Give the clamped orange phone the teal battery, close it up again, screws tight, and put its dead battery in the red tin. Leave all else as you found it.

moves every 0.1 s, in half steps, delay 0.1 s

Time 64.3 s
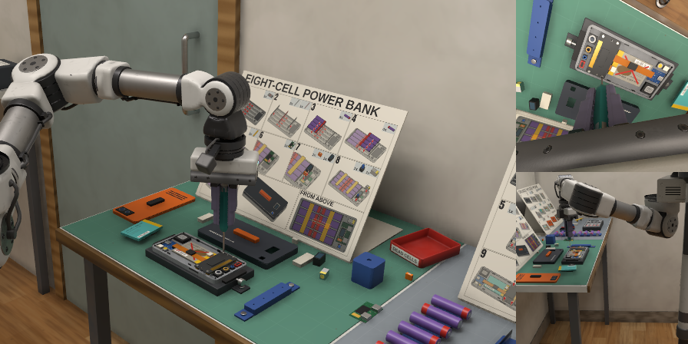C522 R490633511500600500400500500014e405580543

R500494500498494500500
R500492500500558500500
R500490498500600500500
R500494500500620500500e510532510
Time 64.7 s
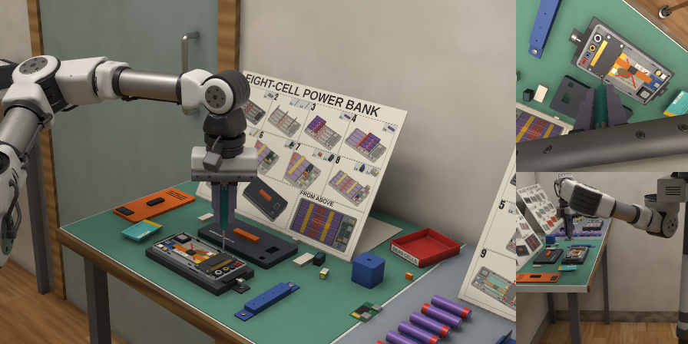C522 R490632511500600499400500506014e405581543

R500498500500624500500
R500500500502624498500
R500500500500624500500e506520506
R500498500500624500500e502506502
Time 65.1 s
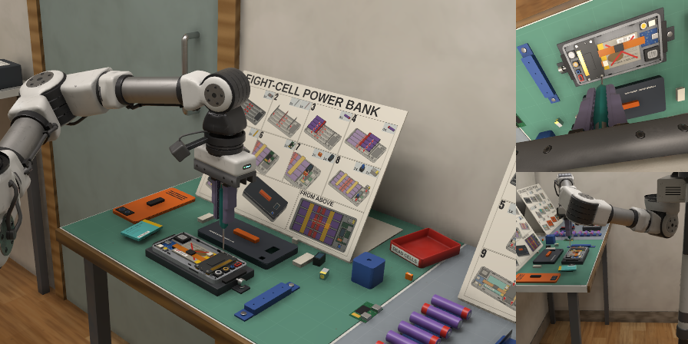C522 R490631511500600499440501580014e407588546

R500498500500624500500e500494498
R500500500500624500500e500500500
R500500500500624500500e502504500
R500498500500624500500e500500500
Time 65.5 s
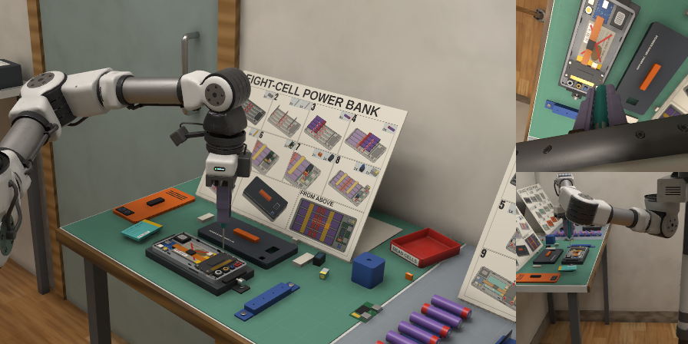C522 R490631511499600499522501598014e407589546

R500498500500626500500e500498500
R500498500500626500500e500492498
R500500500500624500500
R500500500500624500500e498498500
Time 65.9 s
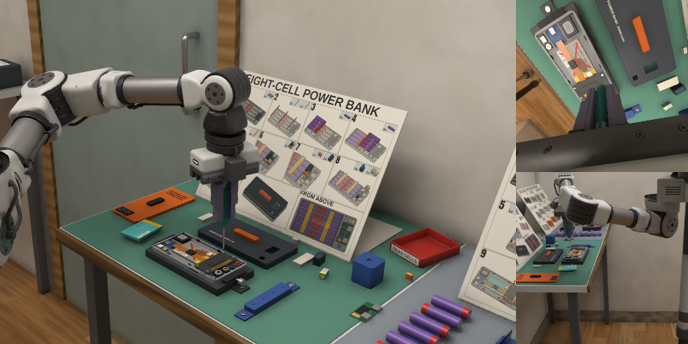C522 R490631511499600499589501545014e407588546

R500500500500624500500e500500500
R500500500500624500500e494488498
R500500500500626500500e500506502
R500498500500626500500e498496500
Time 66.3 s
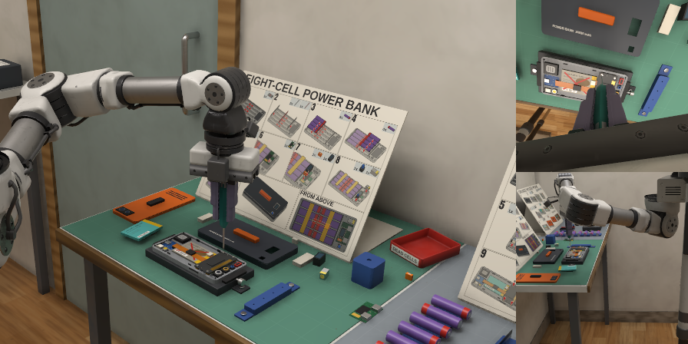C522 R490631511499600499592500461014e407589546

R500498500500626500500e498504502
R500500500500624500500e500502500
R500500500500616500500
R500500500500576500500
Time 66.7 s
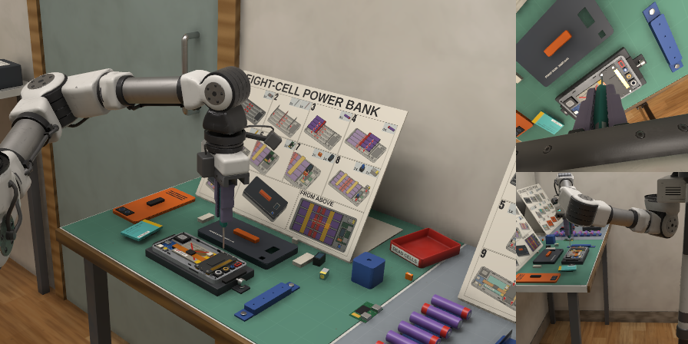C522 R490631511499600499530499405014e407589546

R500500500500532500500
hold
hold
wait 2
R500504500
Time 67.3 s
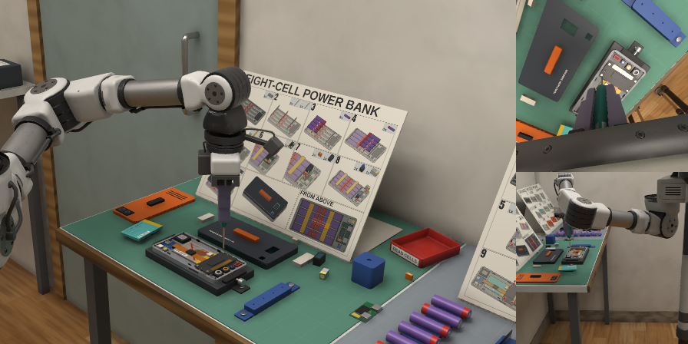C522 R490631511499600499507499400014e408592546

R500510500
R500512500
R500510500500496500500
R500506500500476500500
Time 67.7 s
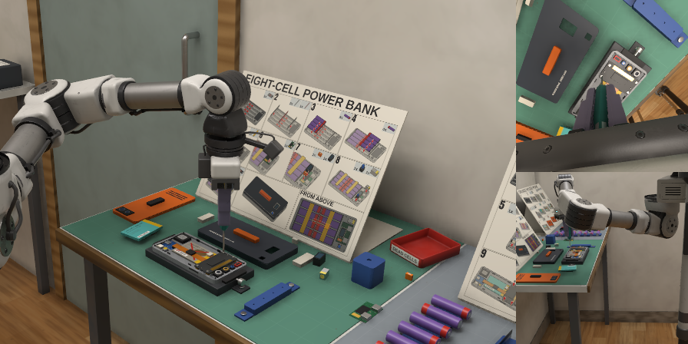C522 R490632511499600499507499400014e408592546

R500504500500452500500
R500504500500418500500e492466492
R500504500500392500500
R500504500500378500500
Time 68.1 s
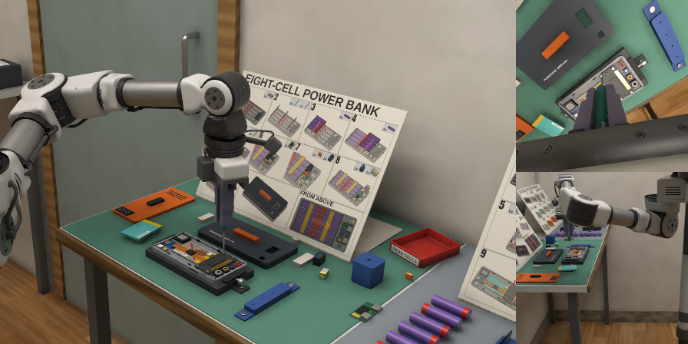C522 R490632511500600499546500411014e407589546

R500504500500376500500
R500502500500376500500e492468490
R500502500500376500500e496484494
R500502500498376500500e500496498
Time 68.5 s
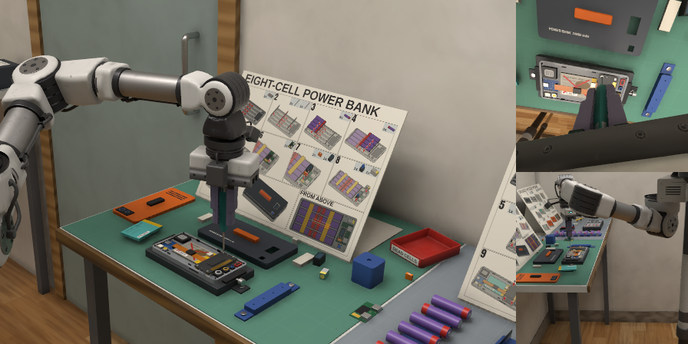C522 R490633511500600500597500478014e405581543

R500502500498376500500e500500500
R500502500500376500500e500500500
R500502500500376500500e502502500
R500502500500378500500e500502500
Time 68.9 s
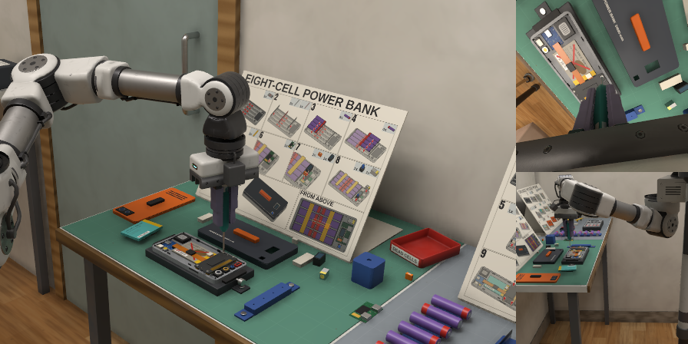C522 R490633511500600500580500560014e405580543

R500502500498378500500e500500500
R500502500498376500500e502512504
R500502500498376500500e502502500
R500502500500376500500e502506502
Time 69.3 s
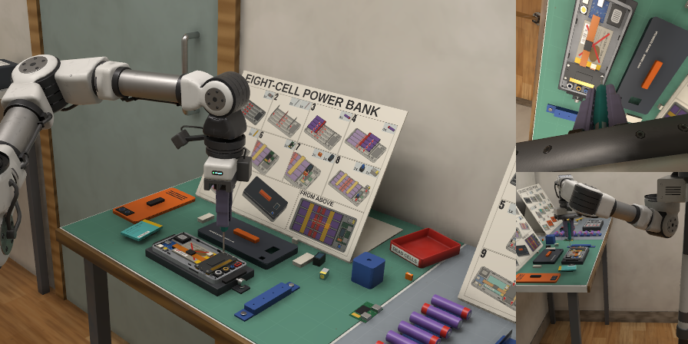C522 R490633511500600499507501600014e405581543

R500502500500376500500e500496498
R500502500500376500500e502504502
R500502500498376500500e498496498
R500502500498376500500e500504502
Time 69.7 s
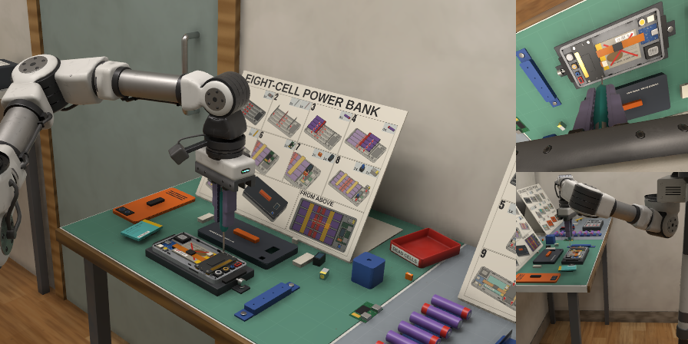C522 R490633511500600500428500570014e405580543

R500502500498376500500e500496498
R500502498500376502500e502504502
R500502498500376502500e500496498
R500502498500376500500
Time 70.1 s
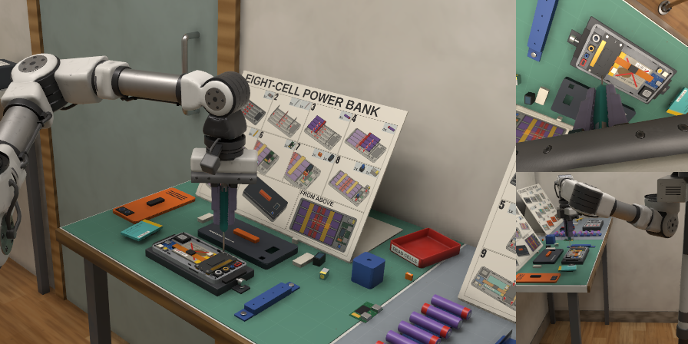C522 R490633511500600500400500490014e405580543

R500502498498386500500e494478492
R500498500498434500500e502510504
R500494500498494500500
R500492500500558500500
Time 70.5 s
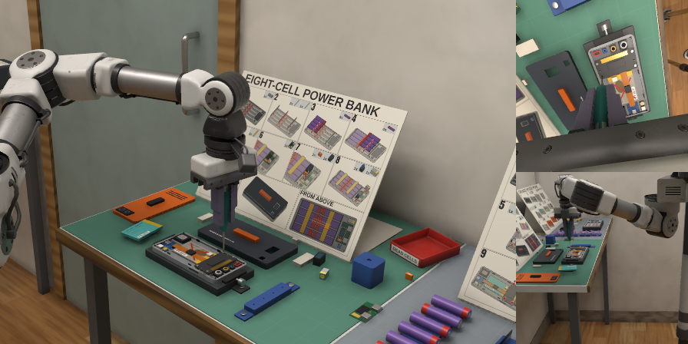C522 R490632511500600499424499435014e404578542

R500490498500600500500
R500494500500620500500
R500498500500624500500
R500500500500624500500
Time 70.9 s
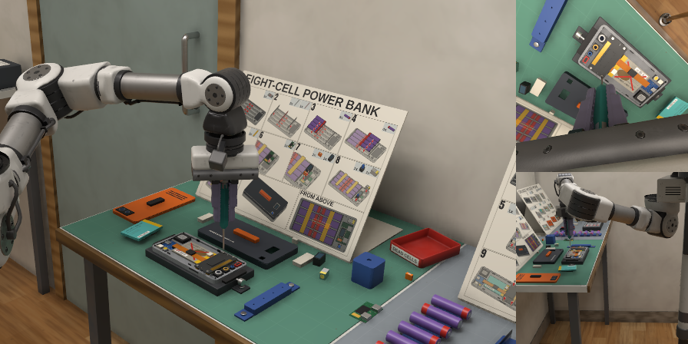C522 R490631511500600499400499497014e406585544

R500500500500624500500e504508502
R500500502500624500500
R500498502502624498500e498494498
R500500500500624498500e500502500
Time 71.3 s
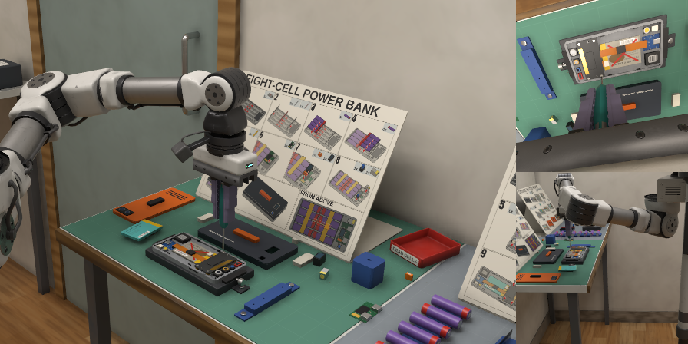C522 R490631511499600499433500575014e407589546

R500498500500624500500e498492498
R500498500500626500500e502502500
R500500500500626500500e504504500
R500500500500624500500e500500500
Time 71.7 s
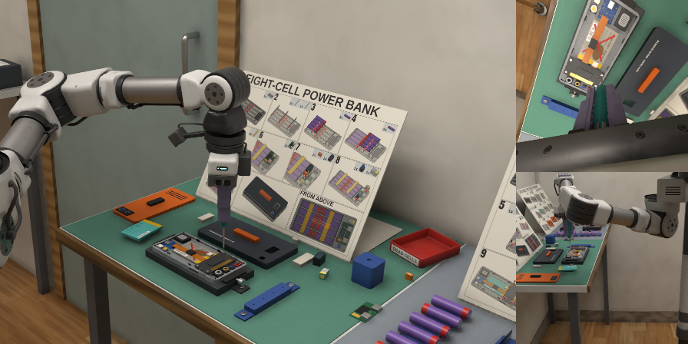C522 R490631511500600499514501599014e407588546

R500500500500624500500e500498500
R500498500500624500500e498492498
R500500500500626500500
R500500500500624500500e500500500
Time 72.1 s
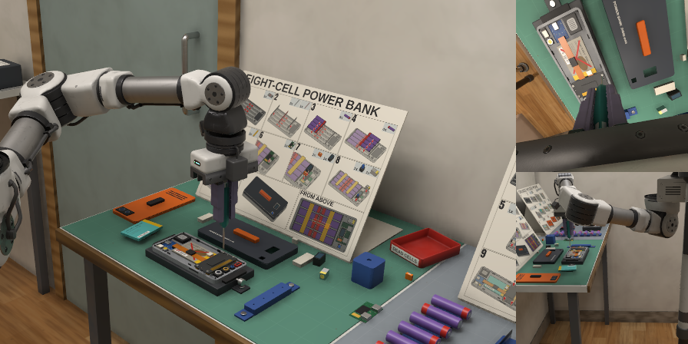C522 R490631511500600499585501553014e407588546

R500500500500624500500e502502500
R500498500502624500500e496488498
R500498500500626500500e502502500
R500498500500626500500e498492498
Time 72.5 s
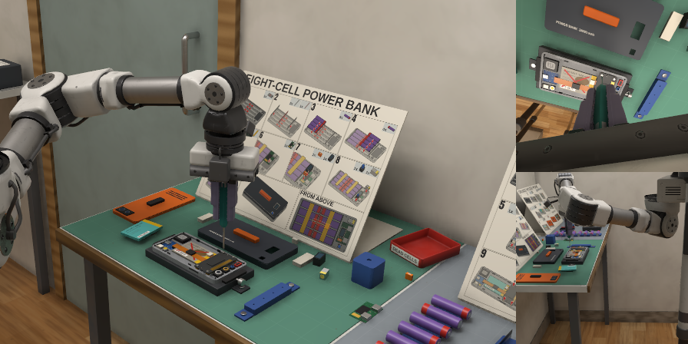C522 R490631511500600500595500469014e407589546

R500500500500616500500e500500500
R500500500500576500500
R500500498500532500500
R500500500
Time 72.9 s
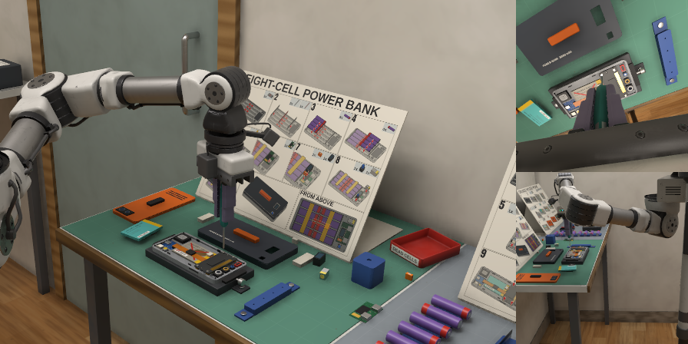C522 R490630511499600499556500417014e407589546

hold
hold
R500506500500496500500
R500512500500494500500
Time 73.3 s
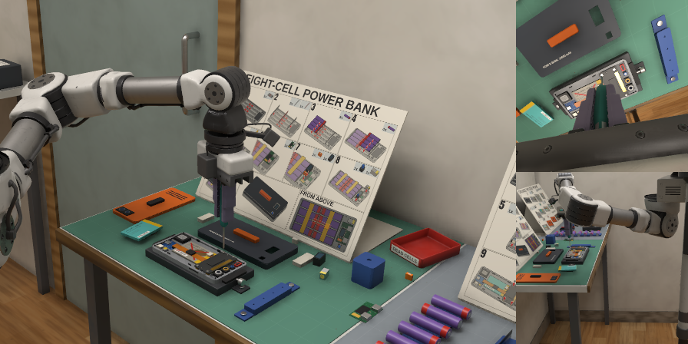C522 R490630511499600499555500417014e408589546

R500512500
R500510500500494500500
R500504500500476500500
R500502500500450500500
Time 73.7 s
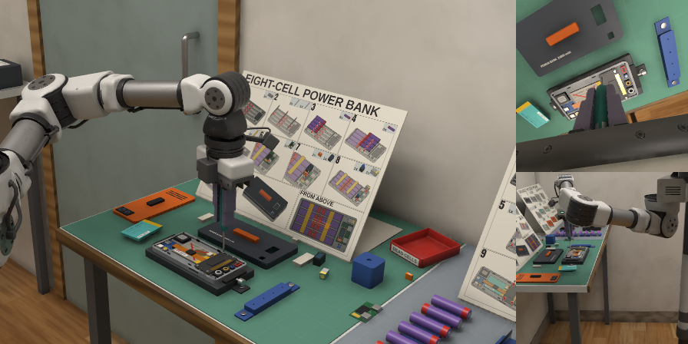C522 R490633511499600499560500420014e407590546

R500502500500418500500
R500502500500392500500
R500502500500378500500e489450484
R500502500500376500500e492468490
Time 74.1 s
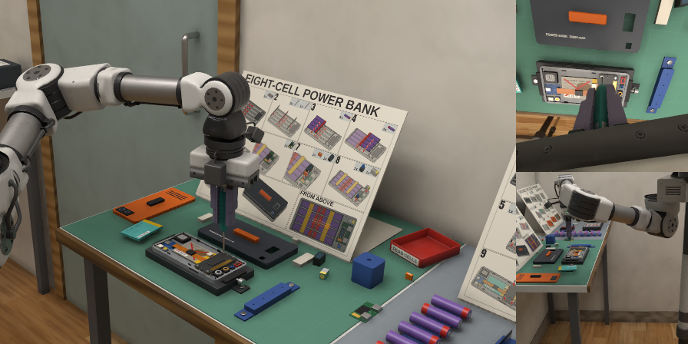C522 R490633511500600499595500469014e406585545

R500502500500376500500e496484494
R500502500500376500500e500502500
R500502500498376500500e500500500
R500502500498376500500e502510504
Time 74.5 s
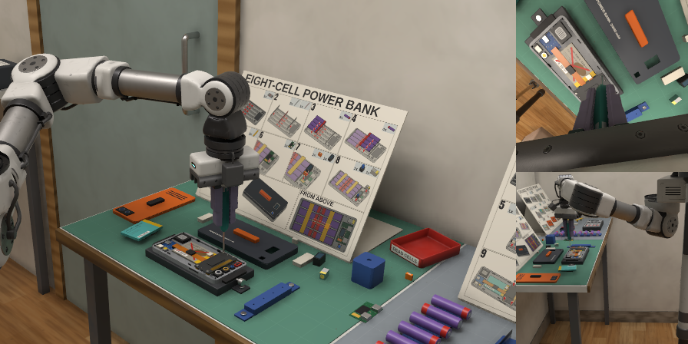C522 R490633511500600500585500552014e405580543

R500502500500374500500e500498500
R500502500500374500500e502506502
R500502500500376500500e500496498
R500502500498376500500e502508502
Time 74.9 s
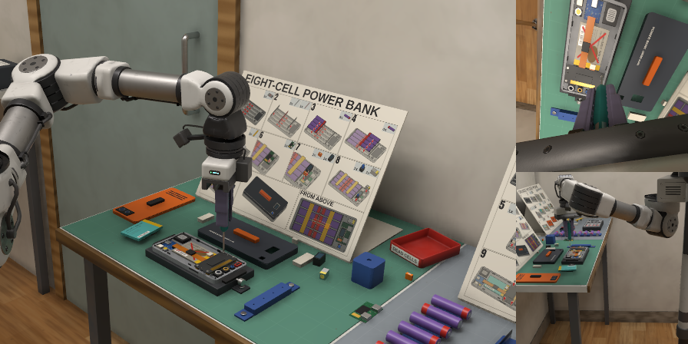C522 R490633511500600500514500599014e405580543

R500502500498376500500e500496498
R500502500500374500500e502506502
R500502500500374500500e500496498
R500502500500376500500e504504500
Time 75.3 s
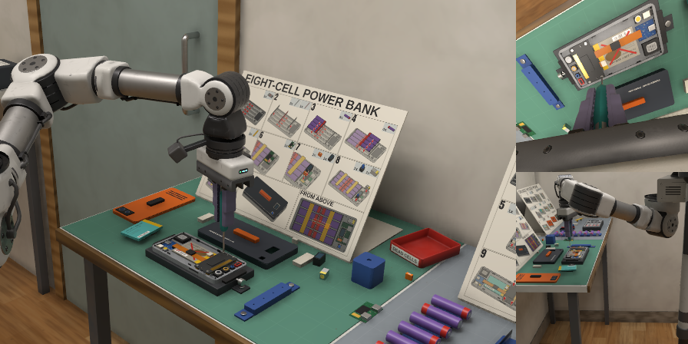C522 R490633511500600500433500575014e405580543

R500502500498376500500e500496498
R500502500498376500500e500510504
R500502500498374500500e500496498
R500500498500384500500e502504502
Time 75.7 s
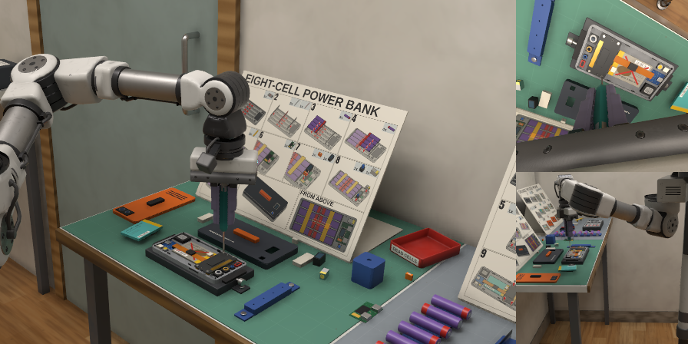C522 R490633512500600499400500497014e405580543

R500498498e506512504
R500494500500494500500
R500490500498556500500
R500490500500598500500e506520506
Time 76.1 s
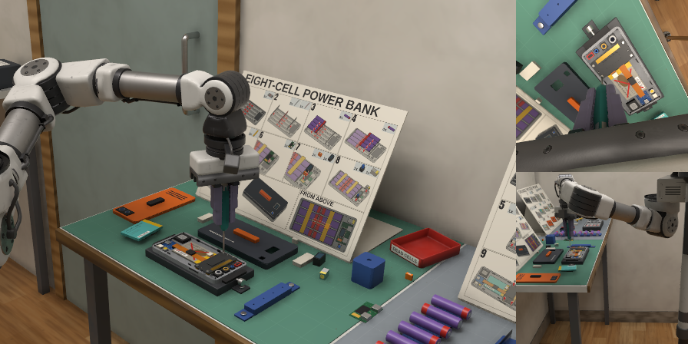C522 R490632511500600500406500465014e405582544

R502496500500620500500e510528508
R500498500500624500500
R500500500500624500500e510526506
R500500500502624500500e504508502
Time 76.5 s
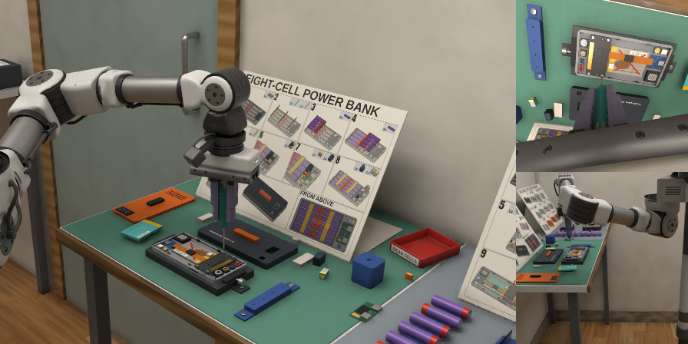C522 R490631511500600499411500545014e407588545

R500498500502626500500e498498500
R500498500500626500500e498498500
R500500500500624500500e502508502
R500500500500624500500e500498500
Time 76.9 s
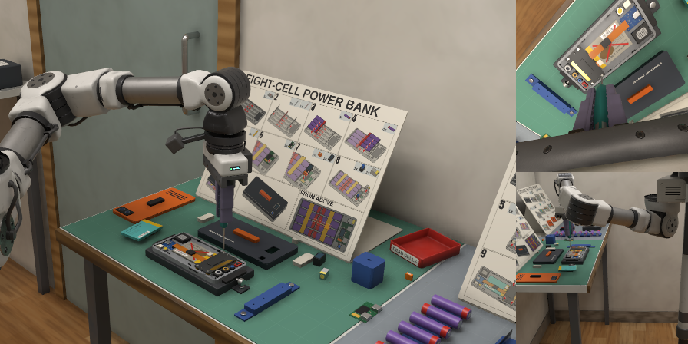C522 R490631511500600499488501599014e407589546

R500500500500624500500e500500500
R500498500500624500500e498488496
R500500500500626500500
R500498500500626500500e498498500
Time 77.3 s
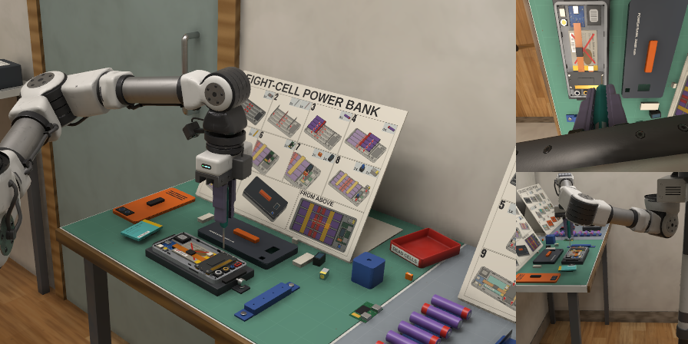C522 R490631511500600499559501580014e407589546

R500500500500624500500e500506502
R500498500500624500500e498490498
R500500500500624500500e502502500
R500498500500624500500e500494498
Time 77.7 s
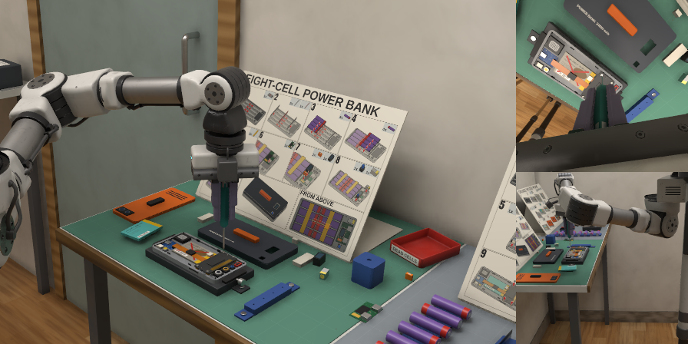C522 R490630511500600499600500506014e407589546

R500500500500626500500e500502500
R500500500502626500500e498496500
R500500500500624500500e500500500
R500498500500616500500
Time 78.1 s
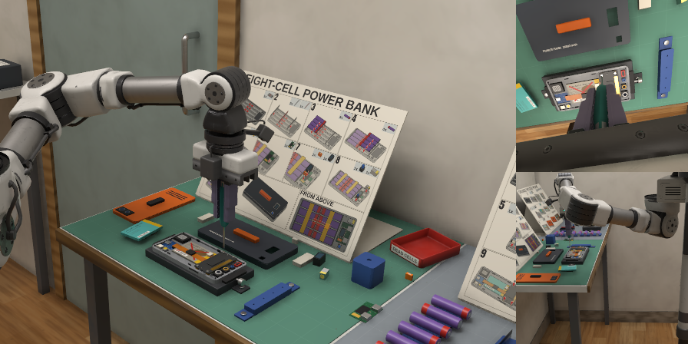C522 R490630511500600499569500427014e407589546

R500500500500576500500
R500500500500532500500
hold
hold
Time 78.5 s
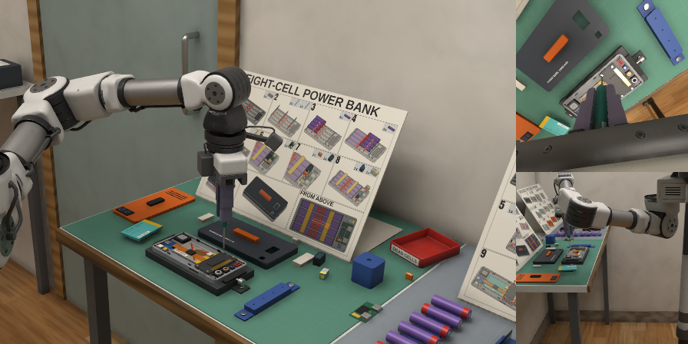C522 R490630511499600499530499405014e408591546

hold
R500506500
R500510500500502500500
R500512500
R500510500500498500500
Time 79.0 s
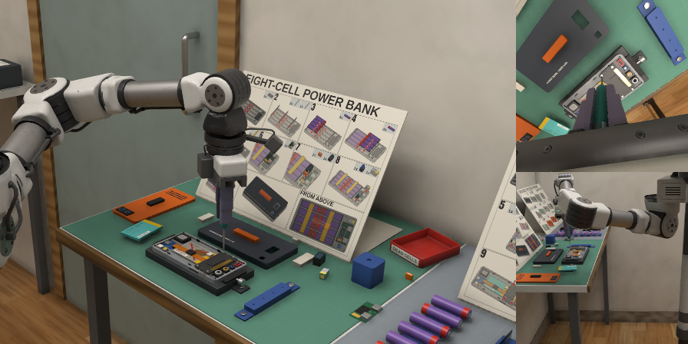C522 R490632511499600499530499404014e408592546

R500506500500476500500
R500504500500450500500
R500504500500418500500
R500502500500392500500e489454488
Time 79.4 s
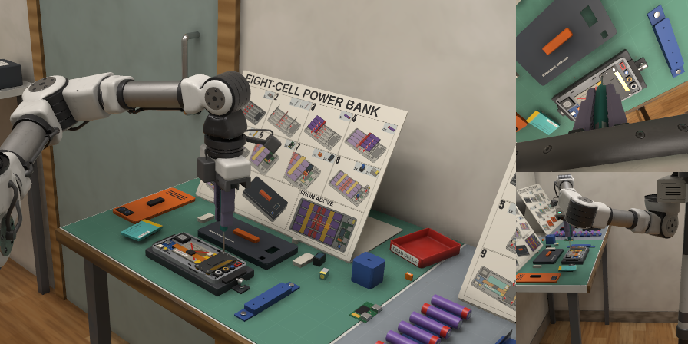C522 R490633511499600499550500414014e408591546

R500502500500378500500
R500502500500376500500
R500502500500376500500e496482494
R500502500500376500500e498490496
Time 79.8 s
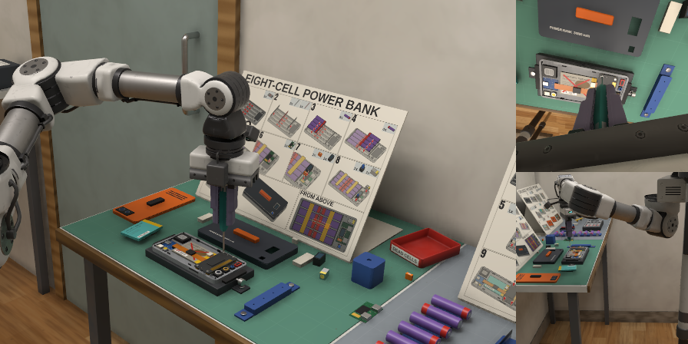C522 R490633511500600499598500480014e405582544

R500502500500376500500e502502500
R500502500500374500500e500496498
R500502500500374500500e502504502
R500502500498376500500e500496498
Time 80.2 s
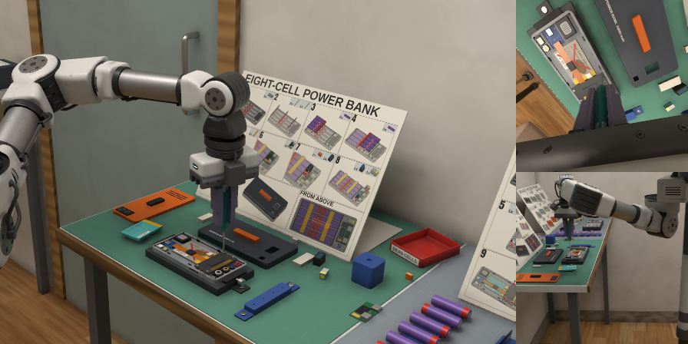C522 R490633511500600500578500562014e405580543

R500502500498376500500e500504502
R500502500498376500500e500498498
R500502500500374500500e502506502
R500502500500374500500e500500500
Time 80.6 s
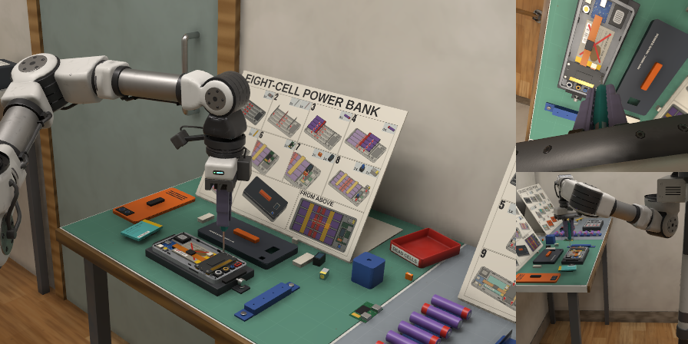C522 R490632511500600499503501600014e405580543

R500502500500376500500e502510504
R500502500498376500500e500496498
R500502500498376500500e502506502
R500502500500374500500e500496498
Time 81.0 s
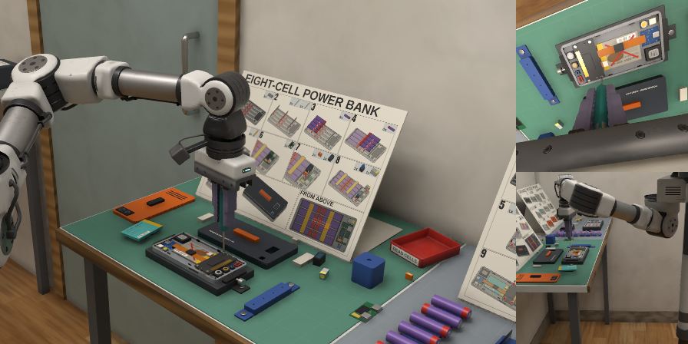C522 R490632511500600499425500566014e405580543

R500502498500376500500e502506502
R500502498500384500500e500496498
R500498500
R500494500498494500500
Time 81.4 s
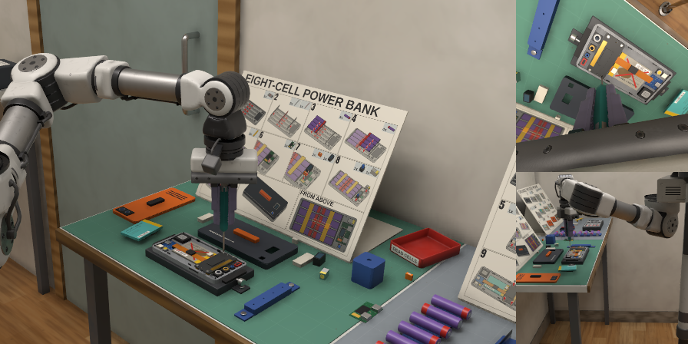C522 R490632511500600500400500491014e405580543

R500490500498556500500
R500492500500598500500
R500496500500620500500e510530510
R500498500500624500500
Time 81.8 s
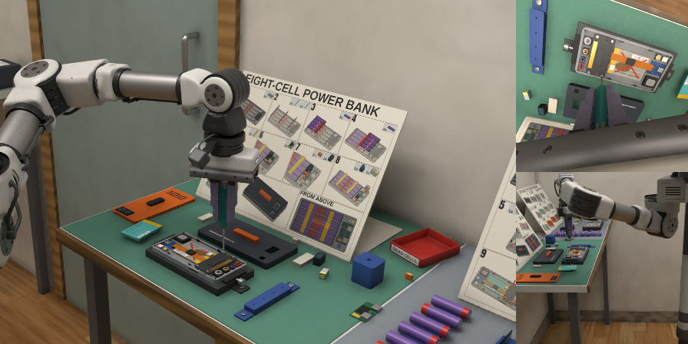C522 R490631511500600499406500534014e405583544

R500498500500624500500
R502500500502626500500e508522506
R502500500502626500500e504508502
R500498500500624500500e498492498
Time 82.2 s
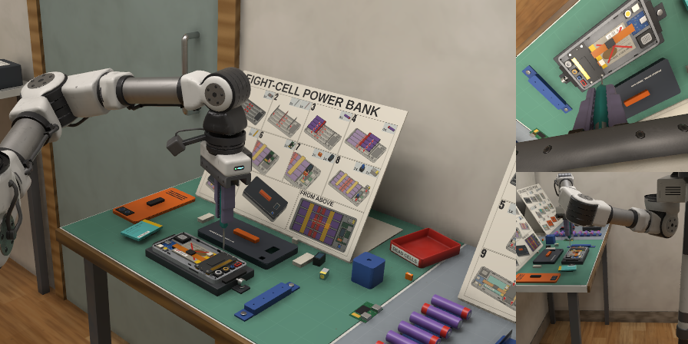C522 R490631511500600500466500594014e407589546

R500498500500624500500e498498500
R500498500500624500500e500504502
R500500500500624500500e500502500
R500500500500624500500e500500500
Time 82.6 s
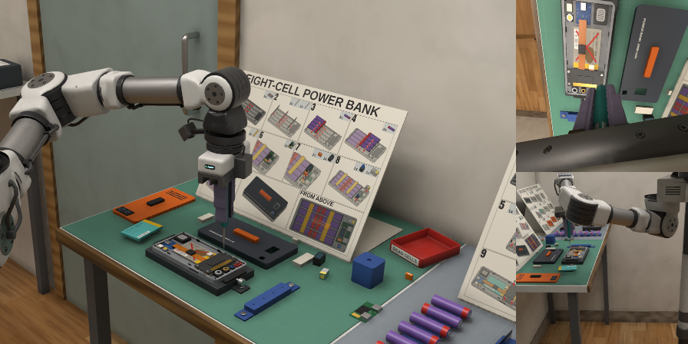C522 R490631511500600499550501587014e407589546

R500500500500624500500e498494498
R500498500500626500500
R500500500502626500500e500498500
R500500500500626500500e500500500
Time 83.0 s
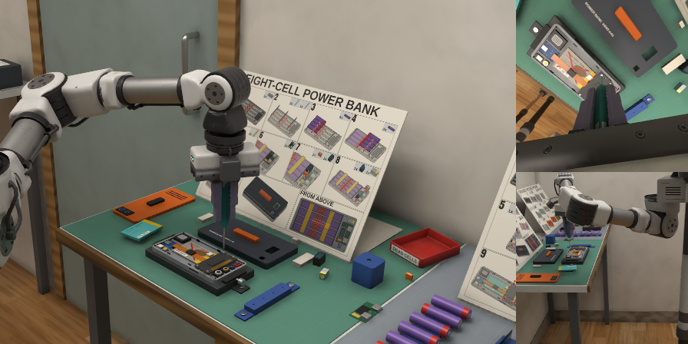C522 R490630511500600499598500517014e407589546

R498498500500624500500e496486496
R500500500500624500500
R500498500502624500500e500496500
R500500500500624500500e502500500
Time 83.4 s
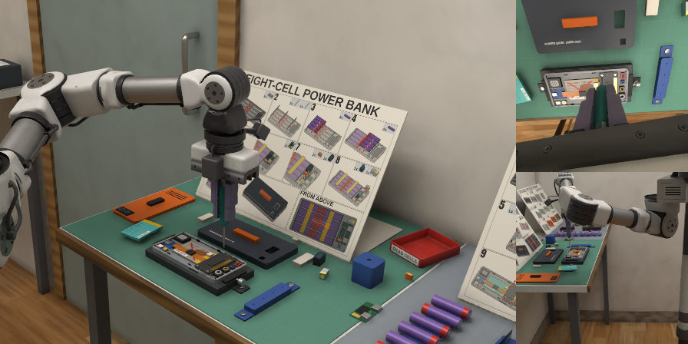C522 R490630511500600499577500436014e407589546

R500498500500624500500e502506502
R500500500500618500500e506518504
R500500500502578500500
hold
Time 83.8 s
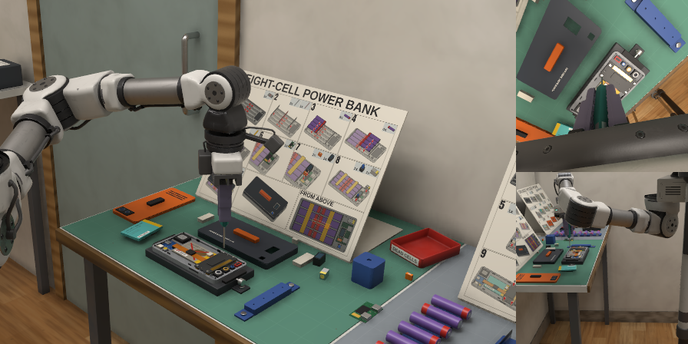C522 R490630511500600499505499400014e408590546

hold
R500500500500500500500
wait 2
R500506500
R500510500500498500500
R500512500
